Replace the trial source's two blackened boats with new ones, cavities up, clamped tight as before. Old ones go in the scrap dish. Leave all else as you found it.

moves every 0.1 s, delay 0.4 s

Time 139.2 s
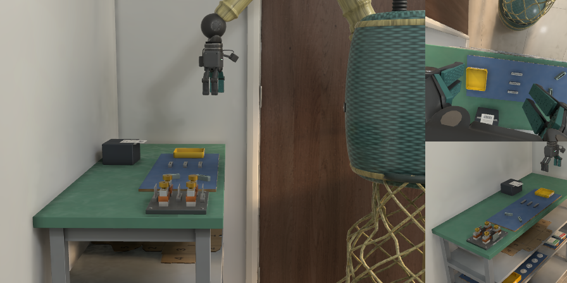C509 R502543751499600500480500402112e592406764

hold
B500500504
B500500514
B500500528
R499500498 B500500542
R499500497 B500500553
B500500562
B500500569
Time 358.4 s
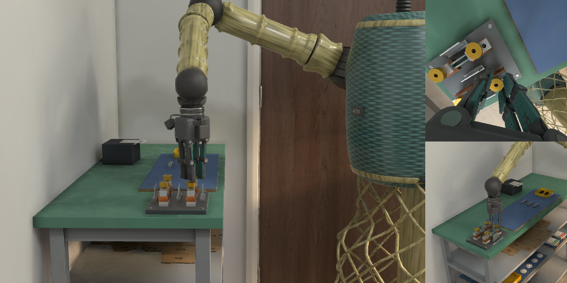C509 R488585622500600500587500549021e498471727

R500499500500521500500
R500499500500518500500e504494496
R500499500500518500500
R500499500500518500500
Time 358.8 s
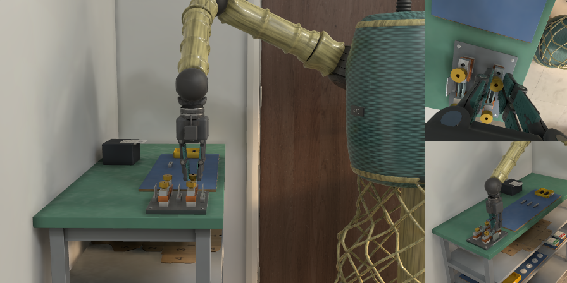C509 R488585622500600500598500481021e501464723

R500499500501523501500e505491493
R500499500501537501500
R500499500500550500500
R500499500500556500500e517478480
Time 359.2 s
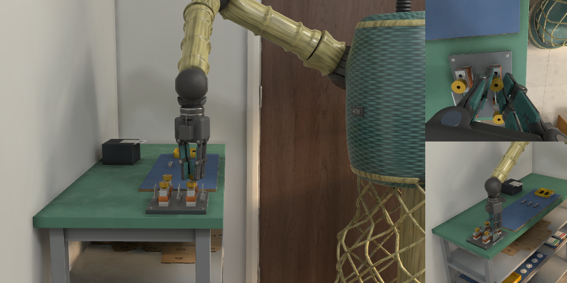C509 R488585622500600500589500454021e503461721

R500499500501554501500
R500499500501541501500e515483482
R500499500501527501500
R500499500500520500500
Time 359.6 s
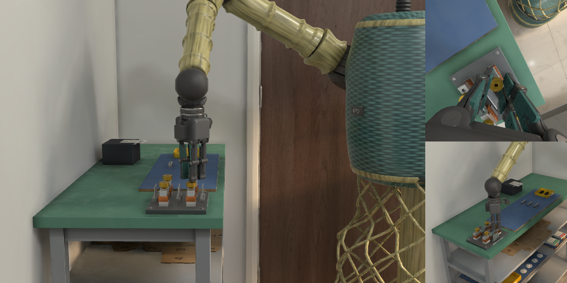C509 R488585622500600499548499412021e508454714

R500499500500519500500
R500499500500520500500
R500499500501523500500e509491489
R500499500501537500500
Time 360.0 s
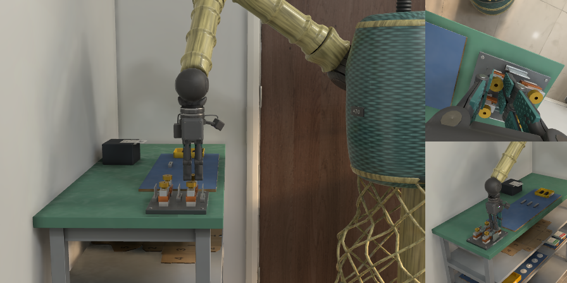C509 R488586622500600500495500400021e513448708

R500499500501551501500e523483474
R501499500501557501500
R501499500501558501500
R500499500501559500500e529485465
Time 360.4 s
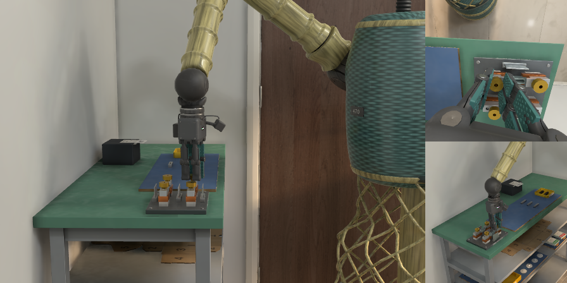C509 R488586622501600500461500408021e517444702

R500499500501559500500
R500499500501558501500e529490466
R500499500501553501500
R500499500501532501500
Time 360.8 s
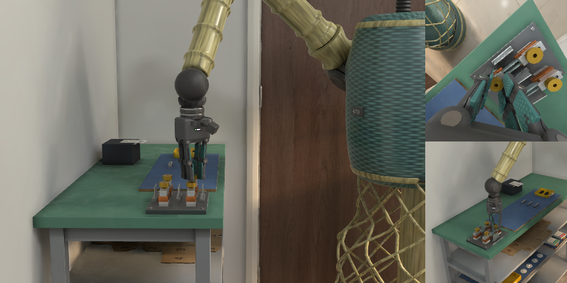C509 R488586622500600500405500467021e529437689

hold
hold
R500499500500500500512
hold
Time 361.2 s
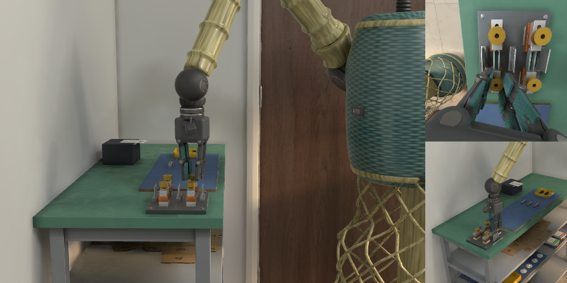C509 R487586622500600500411500545021e538434677

hold
hold
hold
R501500500500485500500
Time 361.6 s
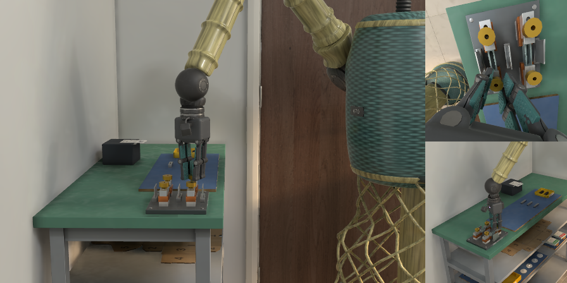C509 R487585622500600500413500548033e539434677

R501500500500461500500e480504523
R500500501500446500500
R499500501500442499500e470510535
R500500500500442499500
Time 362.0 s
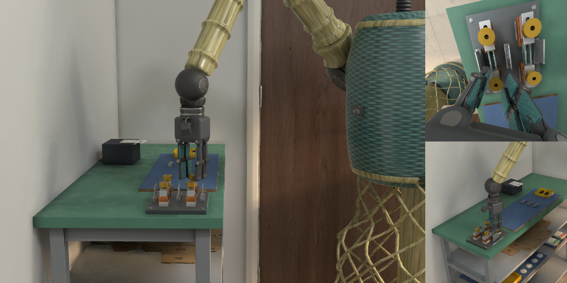C509 R488585621500600500409500541033e538434678

R500500500499442500500e471515535
R500500500499441500500
R500500501500442499500e472520533
R500500500500442499500
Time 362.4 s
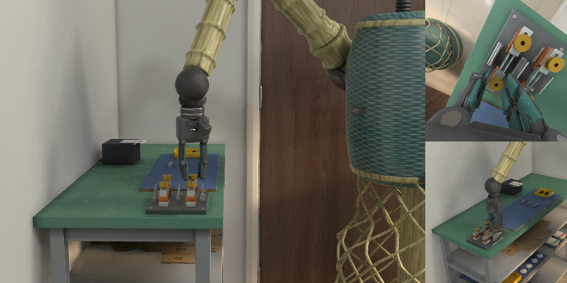C509 R488585622500600501408500460033e526438691

R500500499500442500500e475523529
R501500499500441500500
R501500500500441500500e479524526
R500500500499442499500
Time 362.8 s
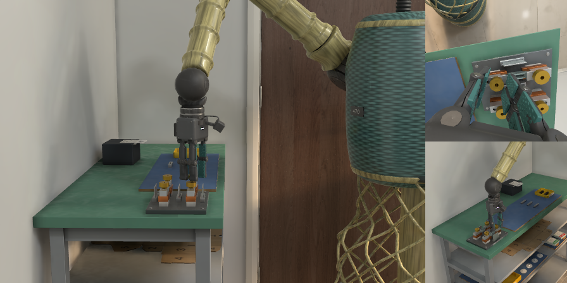C509 R487585622500600500472500404033e515446705

R500500500500444499500e483524521
R500500500500445500500
R501500499500444500500e487522516
R501500499500445499500
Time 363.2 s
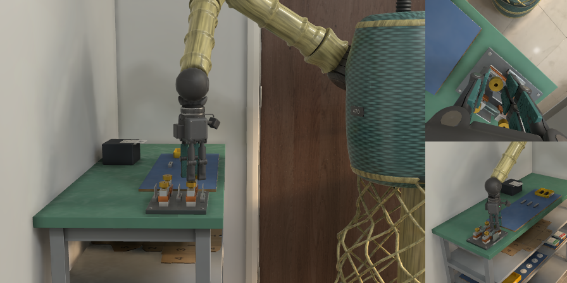C509 R488585622500600500556500417033e506456717

R500501500500446499500e488522514
R500500500499447500500
R500500500499447500500e491518512
R501499500500447500500
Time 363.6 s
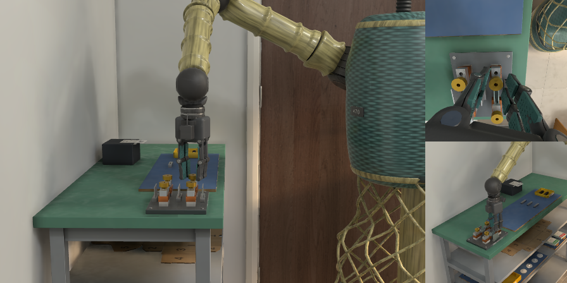C509 R488585622500600500599500485033e500466724

R501501500500446500500e493517509
R500501499500446500500
R500500500500447499500e494516508
R500499500500447500500e494516509
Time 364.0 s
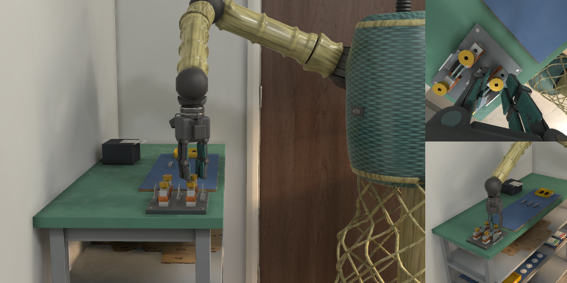C509 R488585622500600500580500559033e497473729

R501500500500447500500
R501500499500447500500e495514506
R501500500500447499500
R500500500500447499500e496514506
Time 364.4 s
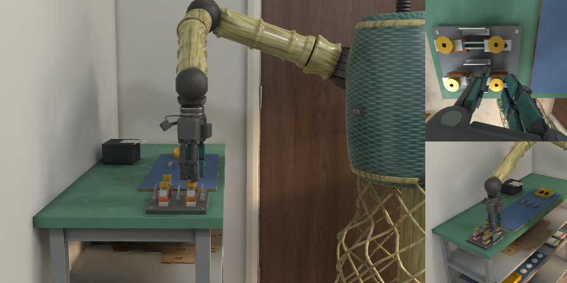C509 R487585622500600500514500599033e494480732

R500500500500446500500
R500500500499446500500e497512505
R500499499500450500485
R500500500500469500500e498508502
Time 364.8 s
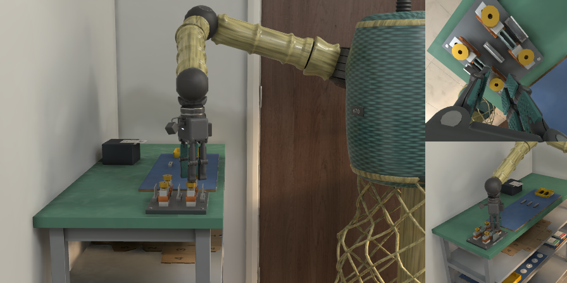C509 R488585622500600500439500580033e492486734

hold
hold
R500500500500500500500
hold
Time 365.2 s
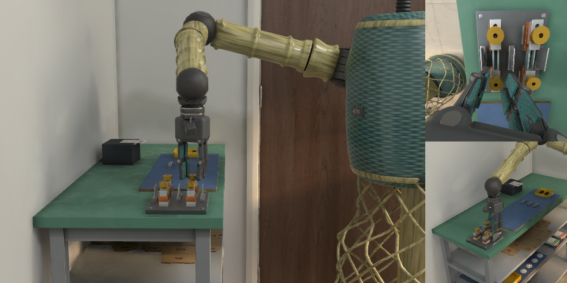C509 R488585622500600500403500525023e491490736

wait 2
R500501500500522500500
R500501500500544500500e502491497
R500501500500553500500e502492496
R500501500501553500500
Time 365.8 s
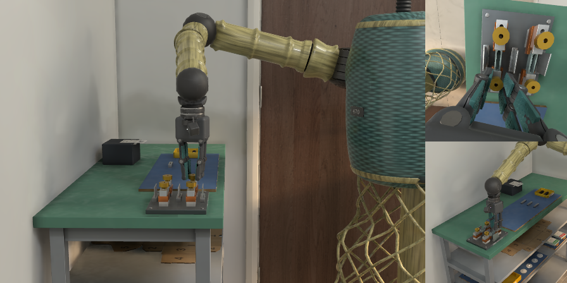C509 R488585622500600500403500524023e491490736

R500501500501553500500e504487494
R500500500501554501500e504488495
R500500500501554501500
R500500500500553501500e504487495
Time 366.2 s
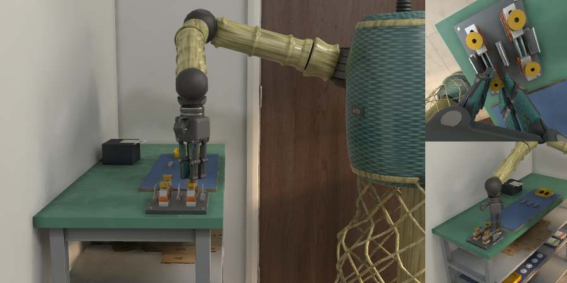C509 R488585622500600500442500581022e492486734

R500500500500553501500
R500500500501553500500e505486492
R500500500501551500500
R500500500501539500500
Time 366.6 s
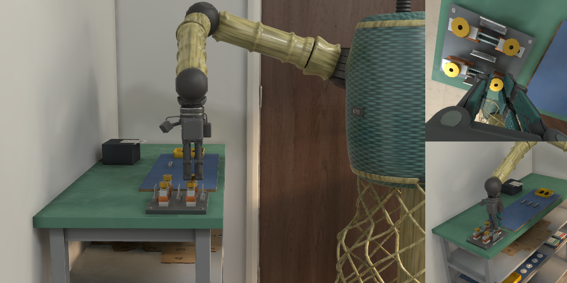C509 R488585622500600500517500598022e494480732

R500500500500526500500e503493495
R500500500500519500500
R500500500500517500500
R500500500501517501500e502495496
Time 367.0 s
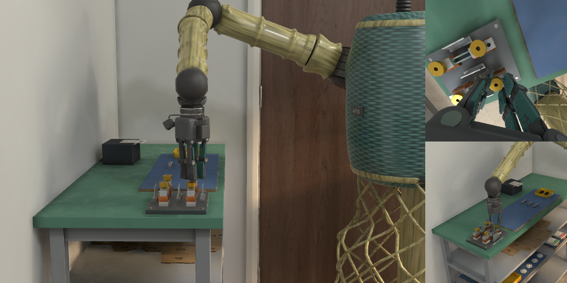C509 R488585622500600500577500564022e496474729

R500500500501518501500
R500500500500524500500
R500500500500538500500e506487493
R500500500500549500500
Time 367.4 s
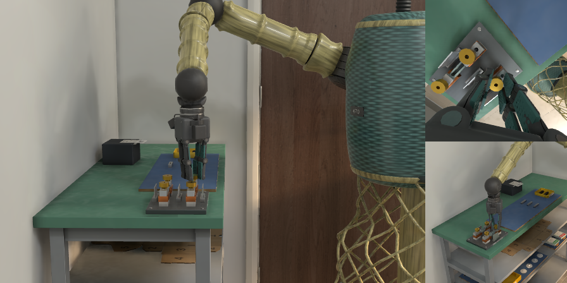C509 R488585622500600500591500541022e497472728

R500500500501554500500e511480487
R500500500501556500500e512480485
R500500500501556501500e513479483
R500500500501556501500
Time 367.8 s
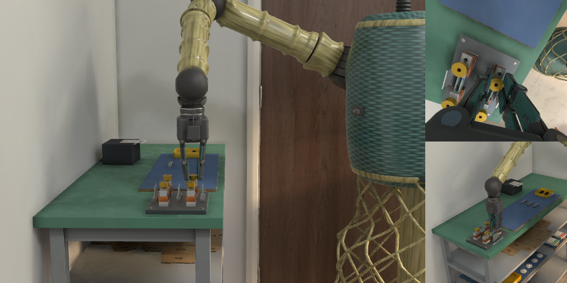C509 R488585622500600499599500489022e500467725

R500500500501557501500e517476479
R500500500501558500500
R500500500501558500500e520476475
R500500500501556501500
